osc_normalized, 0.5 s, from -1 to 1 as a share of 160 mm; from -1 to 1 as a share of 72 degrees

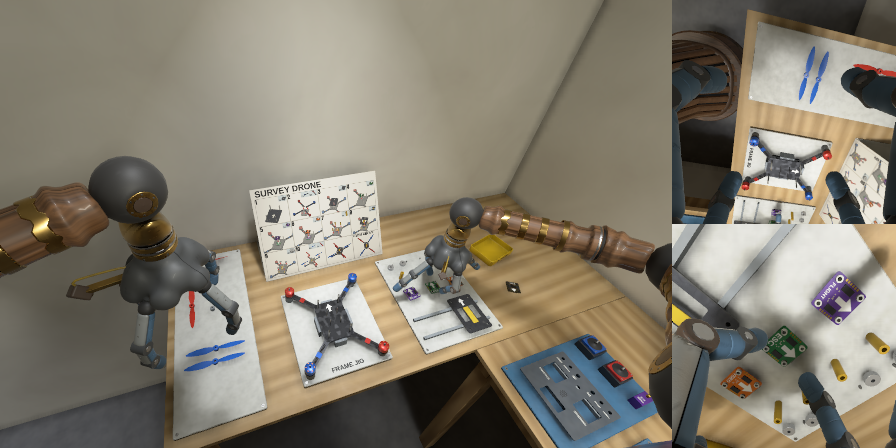R 589 -383 51, 1 0 -100, 100 0 1, 53, tips 0 -36 179, 146 0 157, 0 36 179, -147 0 157. L 495 292 320, 0 0 -100, 54 84 0, 150, tips 0 85 179, 85 0 179, 0 -85 179, -85 0 179. Base. Camera 116 170 852, 68 -28 -68, -33 -94 6

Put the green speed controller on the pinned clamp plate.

[0.001, 0.001, -0.198, 0.001, 0.002, 0.000, 0.46, 0.000, 0.000, 0.000, 0.000, 0.000, 0.000, 0.000, 0.000, 0.000, 0.000, 0.000, 0.000, 0.000, 0.000, 0.000, 0.000, 0.000, 0.000, -0.54, 0.000, 0.000, 0.000, 0.000, 0.000, 0.000, 0.000, 0.000, 0.000, 0.000, 0.000, 0.000, 0.000, 0.000, 0.000]
